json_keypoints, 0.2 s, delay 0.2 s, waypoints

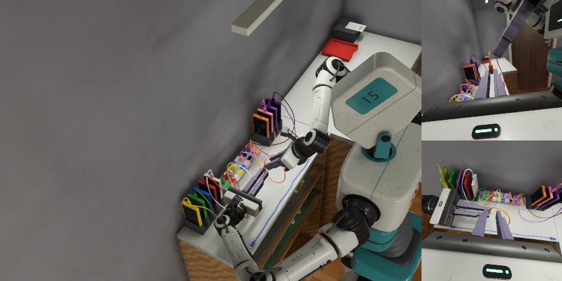R 403 77 245, 64 -1 -77, -1 -100 1, 25. L 429 92 187, 0 -100 0, -100 0 0, 11. Base. Camera -140 1035 1544, 44 -53 -72, -83 -55 -11
{"right": {"points": [326.2, 78.2, 337.9, 402.9, 99.1, 245.2, 402.4, 54.2, 245.6]}, "left": {"points": [428.9, 212.0, 186.8, 413.5, 92.0, 186.5, 444.4, 92.0, 186.7]}, "base": [0.0, 0.0, 0.000]}

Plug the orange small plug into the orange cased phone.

{"right": {"points": [350.4, 82.4, 307.9, 427.4, 105.0, 215.9, 427.5, 60.1, 215.9]}, "left": {"points": [429.1, 211.5, 187.3, 419.0, 91.6, 186.8, 439.0, 91.5, 186.9]}}
